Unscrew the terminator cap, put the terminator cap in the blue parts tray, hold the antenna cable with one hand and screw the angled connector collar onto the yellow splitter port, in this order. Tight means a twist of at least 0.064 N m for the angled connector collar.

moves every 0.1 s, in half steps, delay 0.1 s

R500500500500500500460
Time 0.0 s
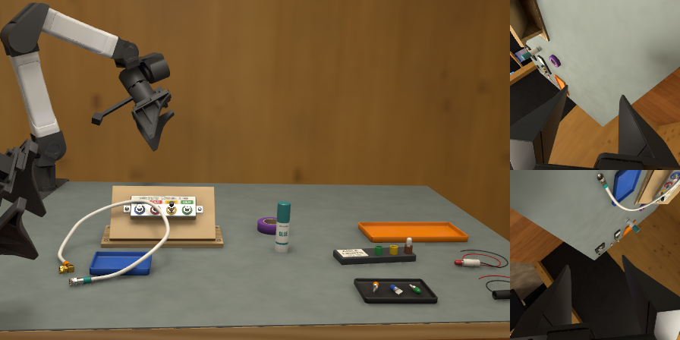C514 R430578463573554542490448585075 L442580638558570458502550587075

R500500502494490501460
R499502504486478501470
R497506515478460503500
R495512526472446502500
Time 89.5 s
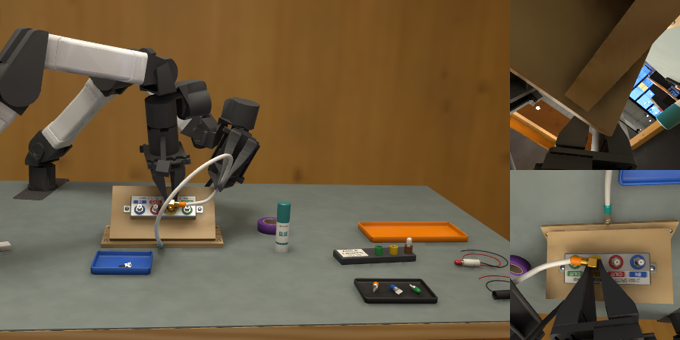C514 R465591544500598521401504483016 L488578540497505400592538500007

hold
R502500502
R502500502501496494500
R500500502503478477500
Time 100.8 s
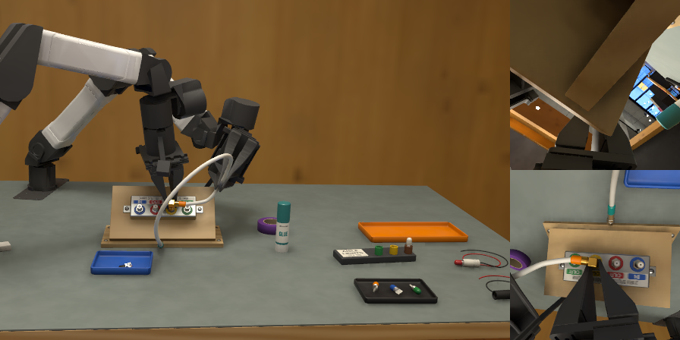C514 R465591544502598521402507479012 L488578540497505400592538500007

hold
hold
R507502503502504498510
hold
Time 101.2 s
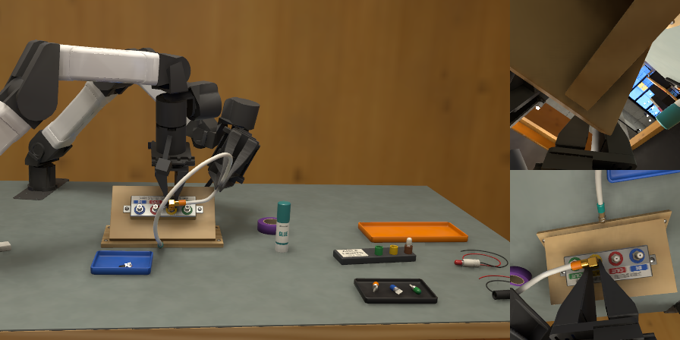C514 R465590544498598521401500487022 L488578540497505400592538500007

hold
R502502502502482481500
R498502502506456456500
R498500498508436437500
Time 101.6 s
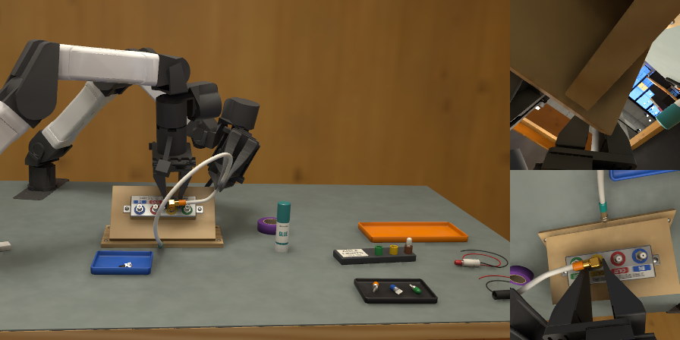C514 R465591545503597522402508481022 L488578540497505400592538500007

R495502495509430430500
R494502493505448448500
R494502493502472471500
R497500497
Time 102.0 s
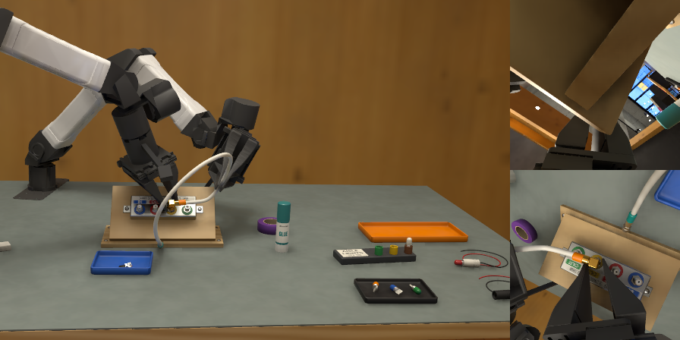C514 R465591544529589534426544449022 L488578540497505400592538500007

hold
R500500498500500500494
hold
R500498500500500500494
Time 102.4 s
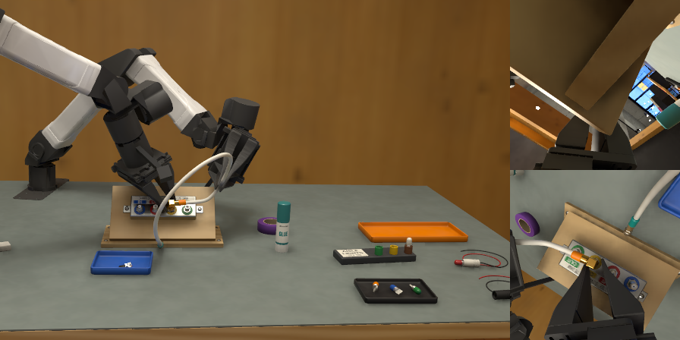C514 R465591544530589535428545448016 L488578540497505400592538500007

hold
R498500498498500500496
hold
R499500496498500502496
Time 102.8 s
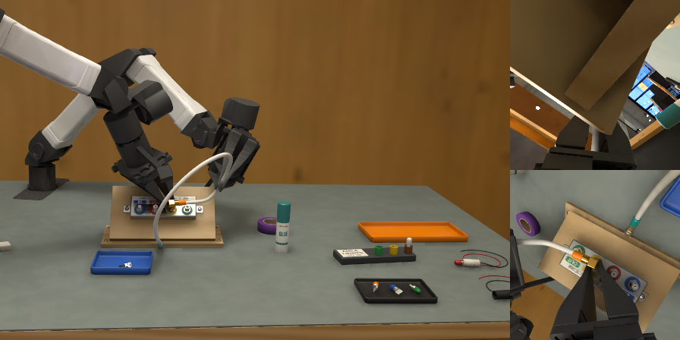C514 R465591544531589535428545447012 L488578540497505400592538500007

R502500498497514515500
R503498503497530531500
R505498503496544544500
R505500503496550548500
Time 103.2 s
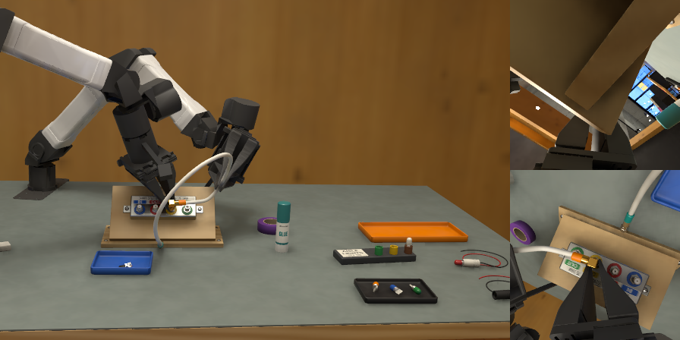C514 R465591544519594528414530458012 L488578540497505400592538500007

R507500503496550546500
R507500503496548544500
R506502501497536531500
hold
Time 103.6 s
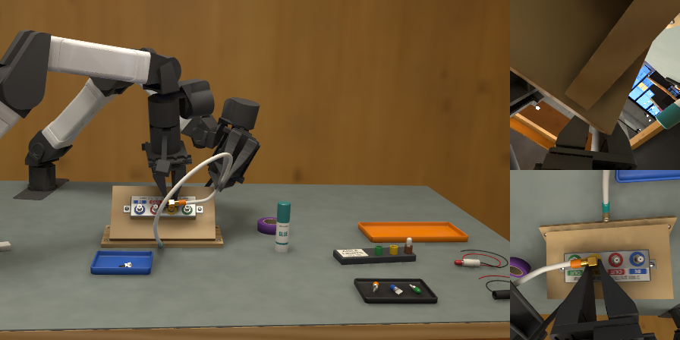C514 R465590544498598522401502485012 L488578540497505400592538500007

hold
R508504500500502498510
hold
R506502501
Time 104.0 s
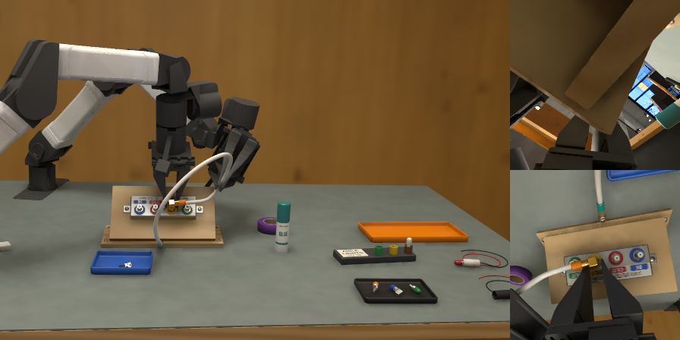C514 R465591544497598521401500487022 L488578540497505400592538500007

hold
hold
R504502501503480477500
R503502503506450445500
R502500498509426422500
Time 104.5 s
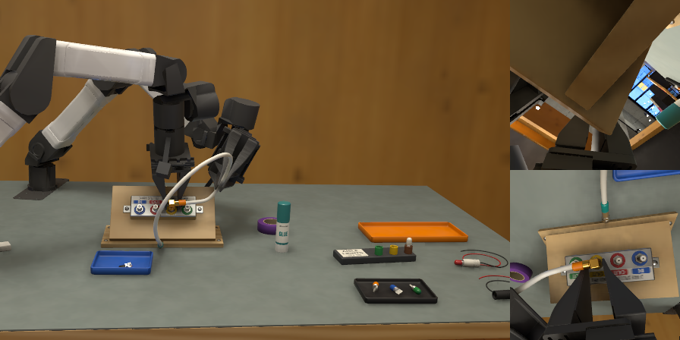C514 R465591545509597525405515474022 L488578540497505400592538500007

R496502493510420416500
R492502492506438435500
R492500494501468467500
hold
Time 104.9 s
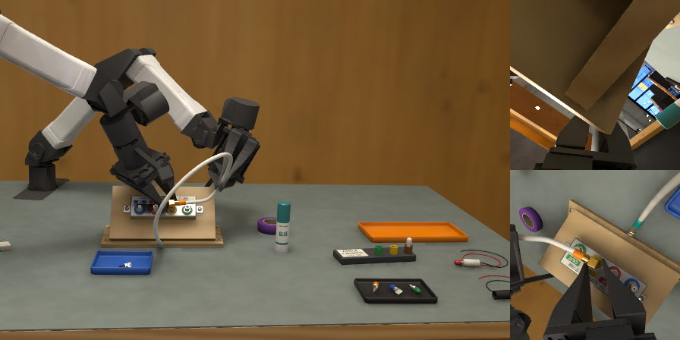C514 R465591544535585539436552443022 L488578540497505400592538500007

hold
R499504496
R499504496498500500494
hold
R499504496
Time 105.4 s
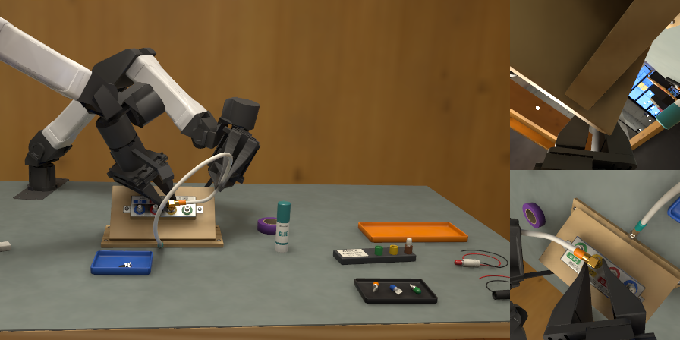C514 R465591544535585539437552443015 L488578540497505400592538500007

R499504496500500500494
hold
R500502498498500500496
hold
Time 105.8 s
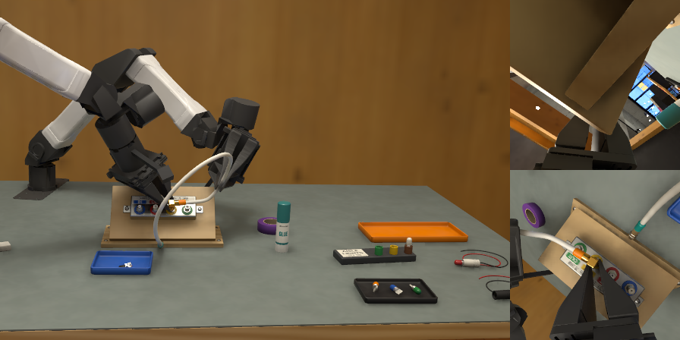C514 R465591544535585539437552443012 L488578540497505400592538500007

R500502498498500500496
R500502498499502504500
R502502500497520523500
R503502503494540544500
